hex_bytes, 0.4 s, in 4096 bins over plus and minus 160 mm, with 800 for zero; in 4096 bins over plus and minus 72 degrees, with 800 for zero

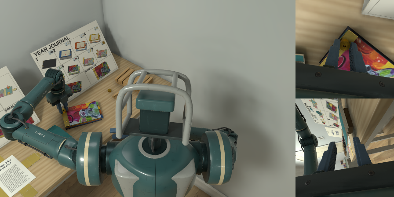R -146 1006 848, -99 17 -2, 17 98 6, 34. L -408 1029 1019, 0 100 1, 70 -1 72, 20. Base. Camera 1071, 0 68 73, 100 0 0

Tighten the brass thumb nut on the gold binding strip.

800800800800800800B1F8008018098087FAAD9FFF800800800
